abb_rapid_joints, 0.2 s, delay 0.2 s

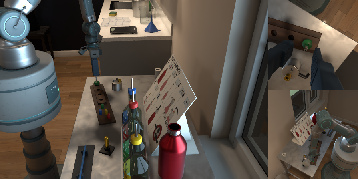R joints -45 43 130 0 8 28, 307 280 109, 0 0 -100, -29 96 0, 42. Torso joints 306. Base. Camera 581 -978 707, -4 87 -50, 100 3 -1
MoveAbsJ [-45.3,42.6,129.8,0.0,7.8,28.2], vmax, fine, tool0;
g_MoveTo 42.4;
Set_torso [306.3];
Set_base [0.0,0.0,0.0];

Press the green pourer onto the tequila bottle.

MoveAbsJ [-45.0,50.1,127.5,-0.1,2.6,28.0], vmax, fine, tool0;
Set_base [0.1,0.0,0.0];
